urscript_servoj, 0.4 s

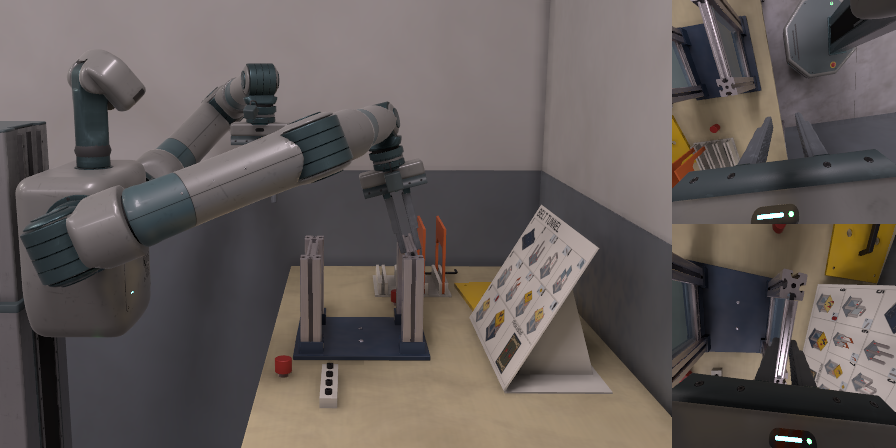R joints 111 -3 -95 73 -82 87 -15, 652 135 207, 25 0 -97, 97 1 25, 19. L joints 143 64 -102 134 132 -100 -19, 334 311 277, 0 0 -100, -100 1 0, 42. Torso joints 553. Base. Camera 519 -1511 580, -1 98 -20, 100 1 0
servoj([1.9453, -0.0536, -1.6505, 1.2738, -1.4377, 1.5243, -0.2561]) # right
rq_move(216) # right
servoj([2.5028, 1.1208, -1.7730, 2.3470, 2.3018, -1.7487, -0.3279]) # left
rq_move(171) # left
set_torso([0.553])
set_base([0.000, 0.000, 0.0000])

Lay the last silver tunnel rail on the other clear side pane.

servoj([1.9070, -0.0883, -1.6255, 1.1198, -1.3478, 1.5977, -0.3694]) # right
rq_move(255) # right
set_base([0.000, 0.000, 0.0004])
